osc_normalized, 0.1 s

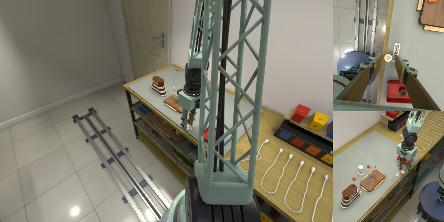R 384 -339 70, 0 0 -100, 0 -100 0, 44. Camera 41 154 727, 53 -50 -68, -68 -73 0

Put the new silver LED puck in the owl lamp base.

[0.000, 0.000, -0.031, 0.000, 0.000, 0.000, 0.50]
